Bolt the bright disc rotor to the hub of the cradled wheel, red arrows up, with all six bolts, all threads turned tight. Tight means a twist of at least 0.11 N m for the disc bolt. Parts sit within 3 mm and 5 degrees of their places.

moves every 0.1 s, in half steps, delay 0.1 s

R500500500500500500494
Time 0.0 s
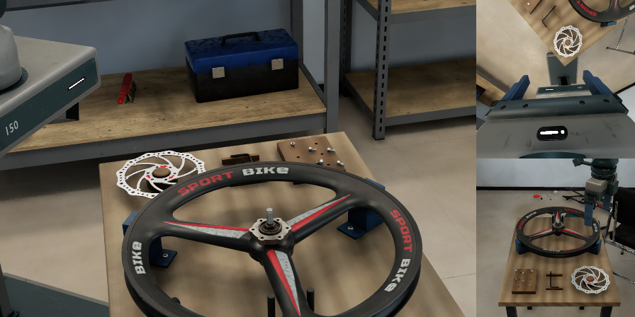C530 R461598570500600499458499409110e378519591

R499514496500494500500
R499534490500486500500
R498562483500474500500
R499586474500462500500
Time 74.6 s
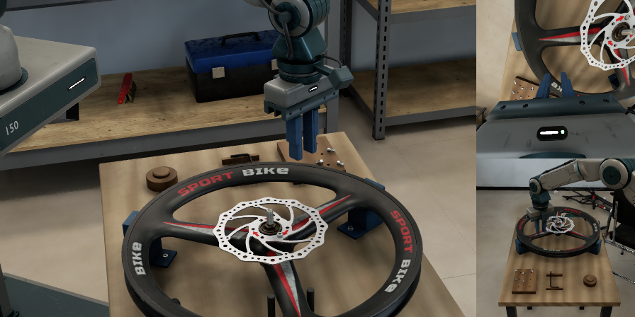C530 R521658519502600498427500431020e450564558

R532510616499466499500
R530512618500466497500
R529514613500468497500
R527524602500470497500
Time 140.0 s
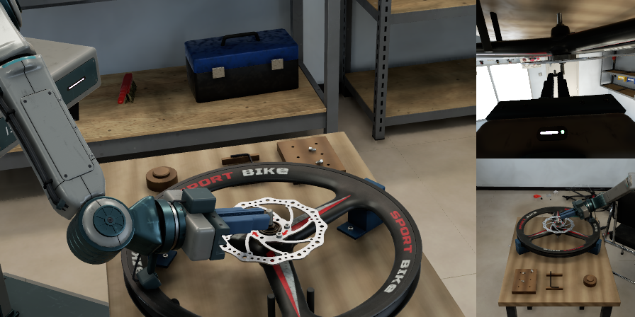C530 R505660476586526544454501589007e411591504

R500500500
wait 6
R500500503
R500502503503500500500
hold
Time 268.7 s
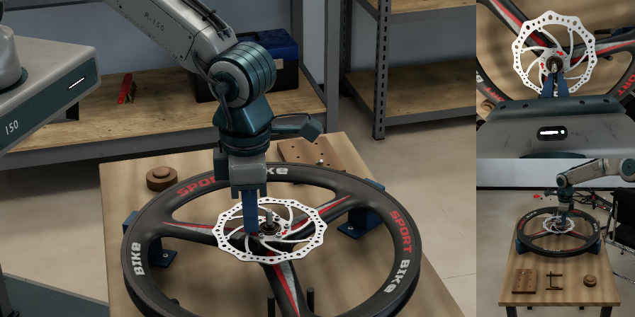C530 R500666480501600500492500400007e433573526

R500500500500522500500
R500500500500438500510
R500500500500394500505
R499500499499386499500
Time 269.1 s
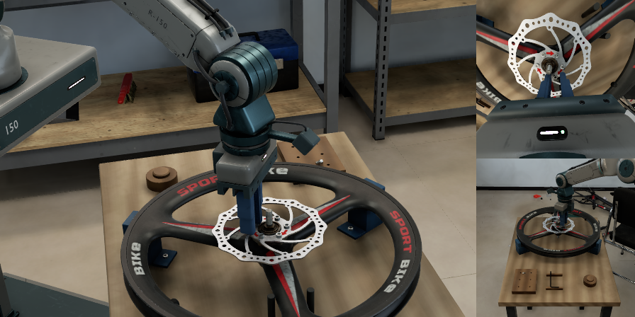C530 R500666480501600500474500404017e434572527

R500500500499386499500e477508475
R500500500500402500497
R500500500500478500500
R501500501500562500491
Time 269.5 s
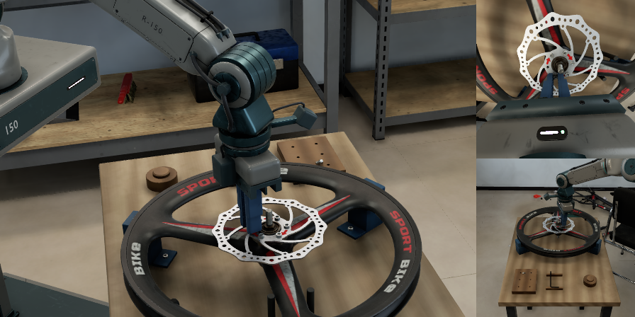C530 R500666480501600500550499413009e430574523

R501498501500606500500
R501498501501614501500
R500498500501614501500
R501498499500598500497
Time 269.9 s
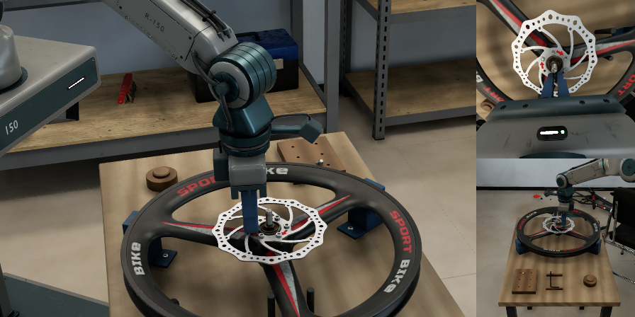C530 R500666480501600500492500400007e433573526

R501498499499522499500
R501498499499438499505
R501498499500394500500
R497500500499386501500
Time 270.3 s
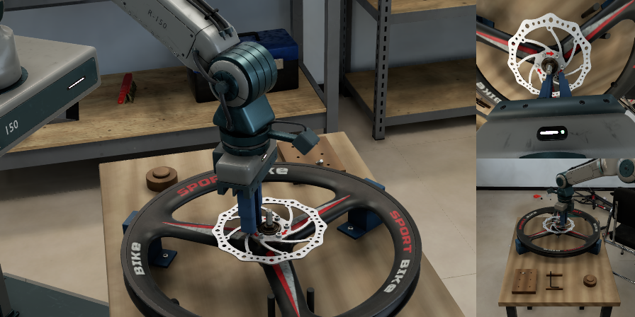C530 R501666480501600499474500404012e434572527

R500500500499386499500
R500500500499402499497
R499500499500478500500e492504491
R500500500501562501490
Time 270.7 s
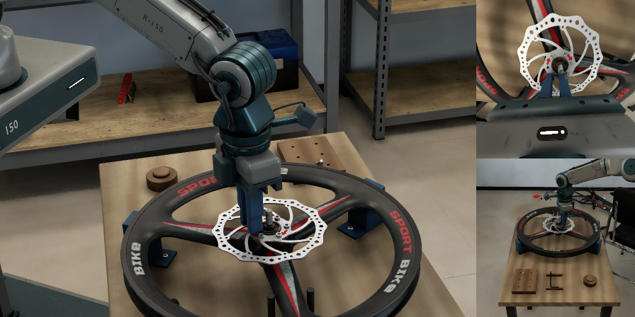C530 R500666480501600499550499413010e431574523

R500500500501606501500
R500500500500612500500
R500500500500612500500
R500500500500598500509
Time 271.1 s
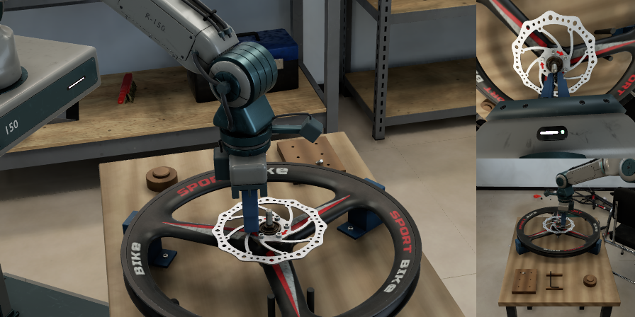C530 R500666480501600499493499400007e433573526

R500500500500522500500
R500500500500440500510
R500500500500396500505
R499500499500388500500
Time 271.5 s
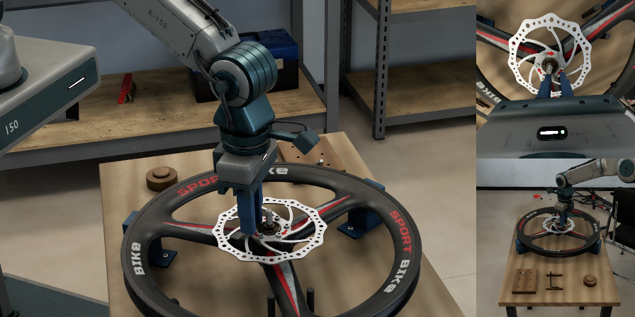C530 R500666480501600499474500403017e434572527

R500500500500386500500
R500500500499394499500
R500500500499432499500
R500500500500474500500
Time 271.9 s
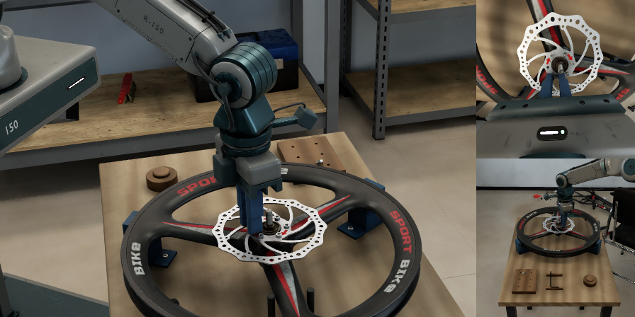C530 R500666480501600500551499414012e430574523

hold
hold
R500498500500546500497
R500498500500592500500e509492513
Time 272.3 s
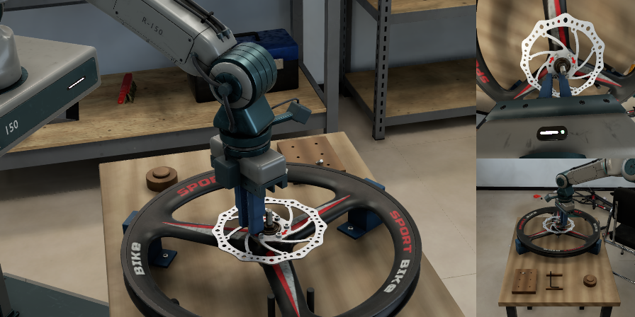C530 R500666480501600500561499421012e430574522

R501500501500612500490
R500500500501614501500
R500500500501614501500
R500500500500598500497
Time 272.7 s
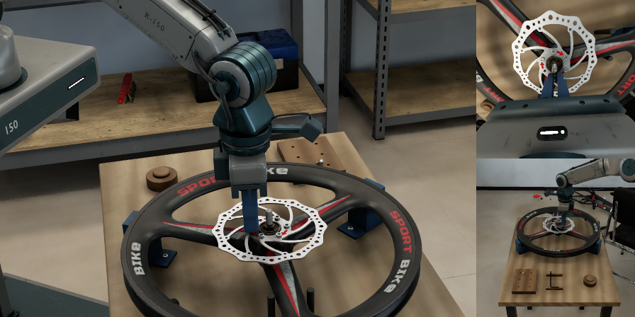C530 R500666480501600500492500400007e433573526

R500500500500522500500
R500500500500440500505
R500500500500396500500
R499500499499386499500
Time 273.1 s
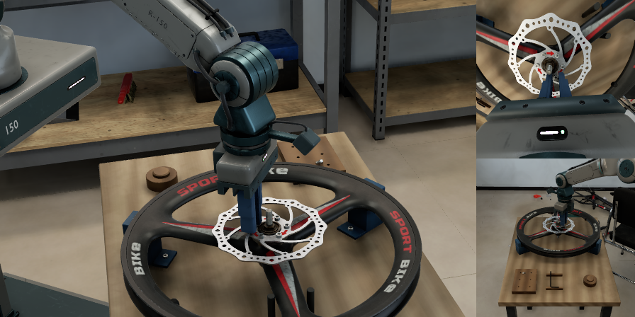C530 R500666480501600500473500404012e434573527

R500500500499386499500
R500500500499402499497
R500500500500478500500
R500500500501560501492
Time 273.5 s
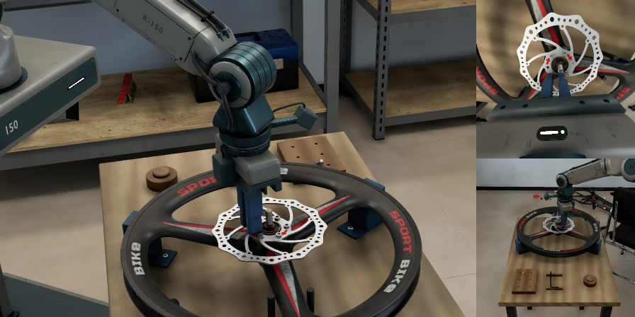C530 R500666480501600500549499413008e430574523

R500498500501604501500
R500498500500614500500e515492516
R500498500500614500500
R500498500500598500497
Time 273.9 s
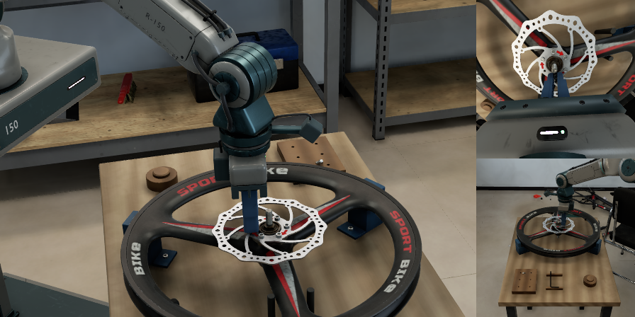C530 R500666480501600500492500400007e433573526

R500498500500522500500
R501498499500440500506
R500498500500396500500
R500502500500386500500
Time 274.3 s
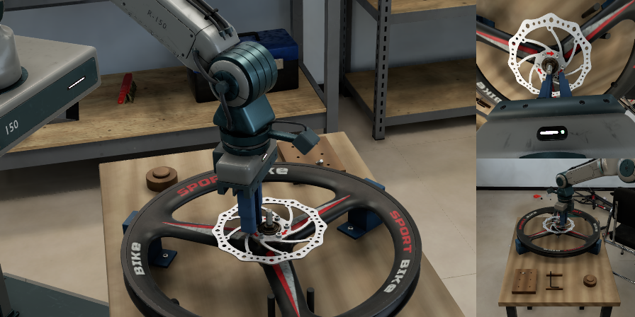C530 R500665480501600499473500404013e434572527

R500502500499386499500
R500500500499402499496
R499498501500478500500
R500500500500560500489
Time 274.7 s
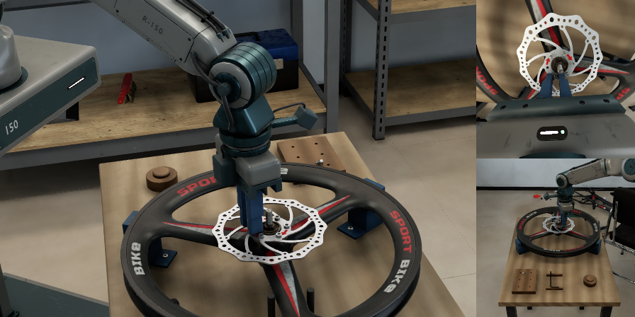C530 R500666480501600500549499413011e430574523

R500500500501604501500
R500500500501614501500
R500500500501614501500
R500500500500598500497
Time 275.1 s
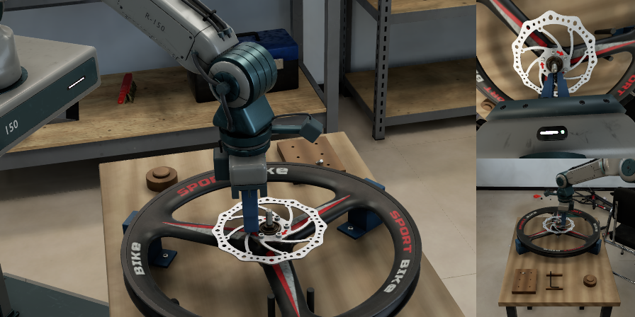C530 R500666480501600500493500400006e433573526

R500500500500522500500
R500500500500440500506e485504484
R500500500500396500500
R499500499499386499500
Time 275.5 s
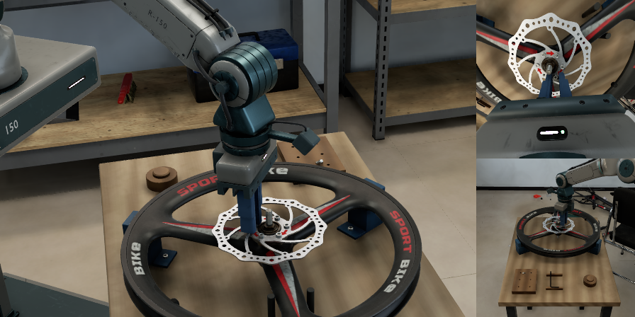C530 R500666481501600500473500404012e434573527

R500500500497386500500
R500498500497402500497
R500500500500478500500
R500500500501560499491
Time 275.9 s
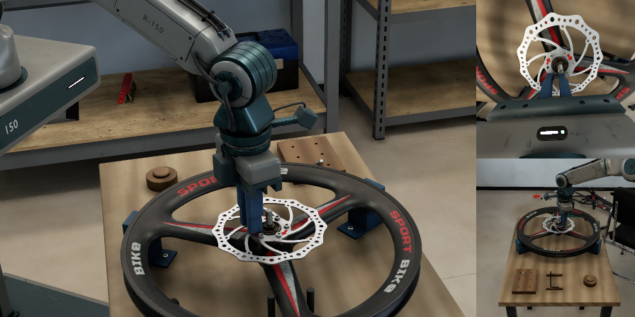C530 R500666480501600499550499413009e430574523

R500500500500604500500
R500500500501614501500
R500500500503614500500
R501500499500600500497
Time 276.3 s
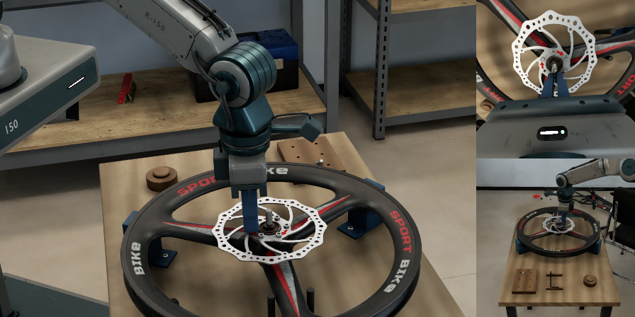C530 R500666480501600499493499400006e433573526

R501500499500522500500
R501500499500438500506
R501500499499394499500
R499500499497386500500e477508475
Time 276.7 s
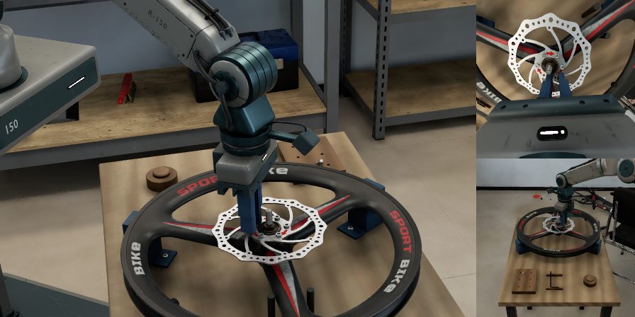C530 R500666480501600500473500404012e434572527

R499498501499386499500
R499500499500402500497
R500500500500478500500
R501500501500562500491
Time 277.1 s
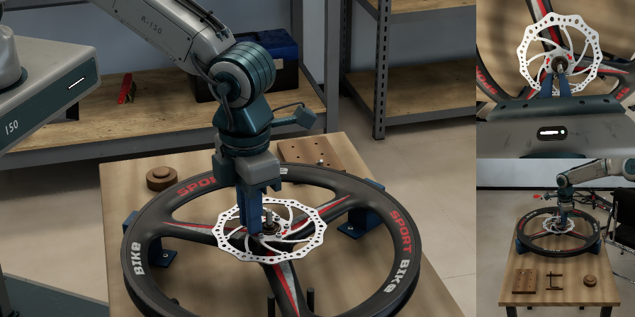C530 R500666480501600500550499413009e430574522

R501498501500604500500
R501498501501614501500
R501498499501614501500
R501498499500598500497
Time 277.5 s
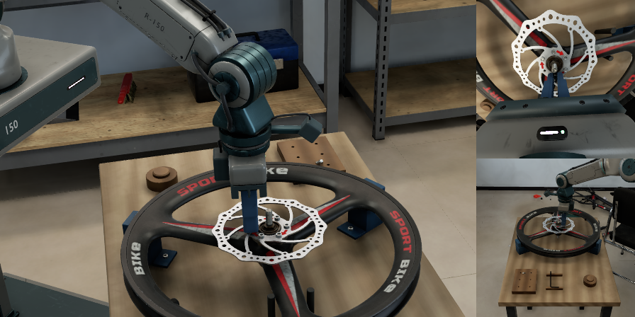C530 R500666480501600500492500400007e433573526

R501498499499522499500
R501498499499440499506
R501498499499396499500
R499502499500386500500
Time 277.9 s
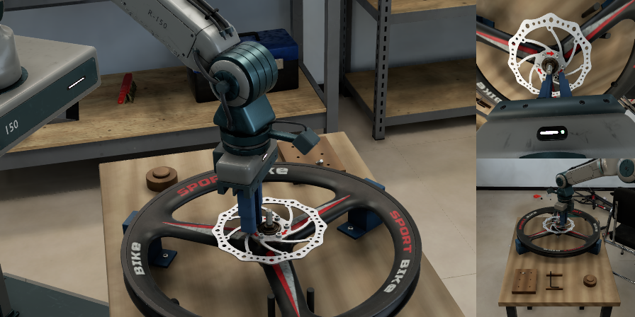C530 R500666480501600499473500404013e434572527

R500502500500384500500
R500500500500394500500
R499498499499432499500
hold
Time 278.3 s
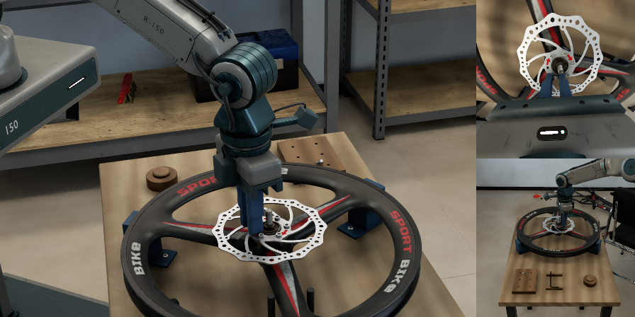C530 R500666480501600500551500414013e431574523

R500500500500496500500
hold
hold
R500500500500546500496
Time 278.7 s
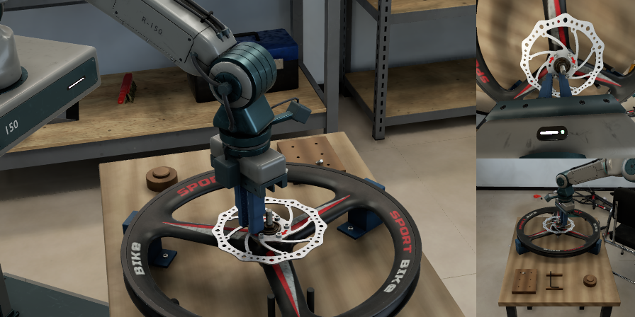C530 R500666480501600500561499421013e430574522

R500500500500592500487
R500500500500612500500
R500500500501614501500e515496516
R500500500501614501500
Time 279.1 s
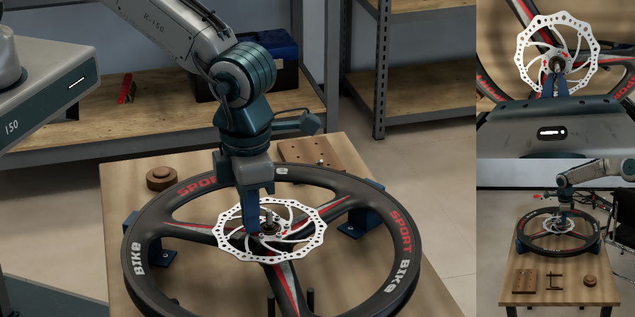C530 R500666480501600499513499401007e432573525

R500498500500598500509
R501498499500522500500
R501498499500440500510
R500500500499396499505
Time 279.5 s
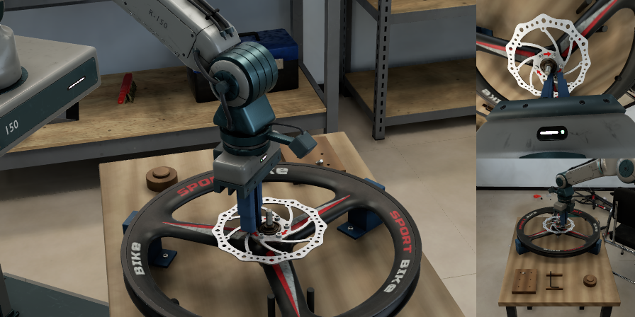C530 R500666480500600499458500409007e435572528

R499502501499386499500
R500500500500386500500
R500500500500402500497
R499500499500478500500
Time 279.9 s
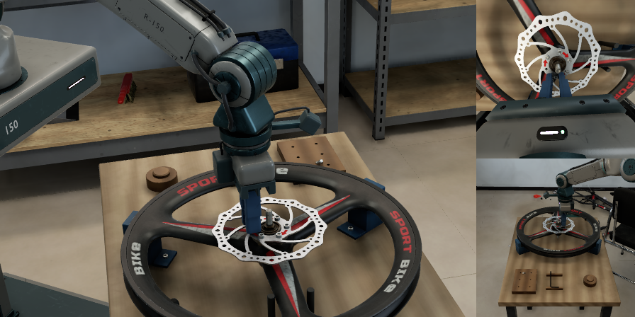C530 R500666480501600500534499406012e431574524

R499500501500560500491
R501498501500604500500
R501498501500614500500
R501498499500614500500
